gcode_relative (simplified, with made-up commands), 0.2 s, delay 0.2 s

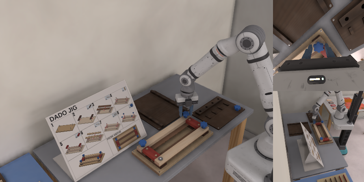R 469 196 929, 0 0 -100, -38 -93 0, 44. Base. Camera -525 1032 1922, 73 -40 -55, -50 -87 -4

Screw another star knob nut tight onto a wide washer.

G91 G1 X0.0 Y-0.2 Z0.1 A0.0 B0.0 C-5.9 S30.7
